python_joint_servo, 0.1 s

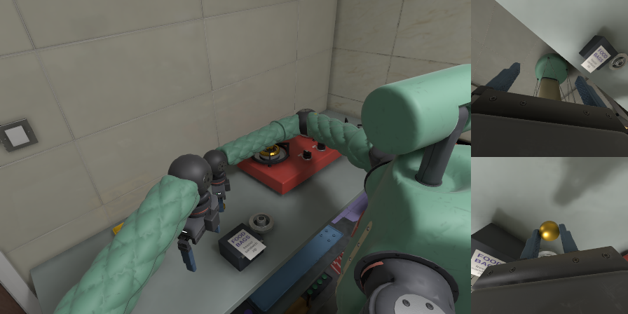R joints 71 53 -77 122 79 -94 36, 646 -213 90, 0 0 -100, 51 -86 1, 38. L joints 99 51 -78 138 108 -98 89, 486 146 319, 0 0 -100, 0 -100 0, 110. Torso joints 634. Base. Camera 193 521 863, 38 -75 -54, -91 -40 -7
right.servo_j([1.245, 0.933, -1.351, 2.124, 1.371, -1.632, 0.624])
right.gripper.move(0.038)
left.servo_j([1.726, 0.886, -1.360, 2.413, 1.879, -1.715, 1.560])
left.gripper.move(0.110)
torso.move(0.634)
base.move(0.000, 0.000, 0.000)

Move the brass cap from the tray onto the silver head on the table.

right.servo_j([1.222, 0.998, -1.347, 2.232, 1.376, -1.631, 0.618])
right.gripper.move(0.000)
left.servo_j([1.726, 0.886, -1.361, 2.413, 1.878, -1.715, 1.560])
